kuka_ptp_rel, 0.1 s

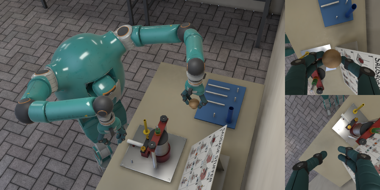R joints 126 59 -89 85 119 -96 -22, 490 -153 351, -2 0 -100, 27 96 0, 27, tips 0 -22 145, 12 22 147, -12 21 147. L joints 105 63 -69 79 -79 103 55, 537 247 299, 0 0 -100, 97 24 0, 38, tips 0 27 145, 12 -28 147, -12 -28 147. Torso joints 466. Base. Camera 1176 -390 1463, -55 32 -77, 60 79 -10

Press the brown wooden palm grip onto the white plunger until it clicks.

R: PTP_REL {A1 -0.24, A2 -0.11, A3 -0.08, A4 -0.05, A5 -0.02, A6 0.12, A7 -0.06}
R: GRIP(27.3)
L: PTP_REL {A1 2.41, A2 -1.69, A3 -2.69, A4 0.43, A5 1.93, A6 -1.28, A7 0.97}
L: GRIP(23.1)
SET_torso({t1 0.8})
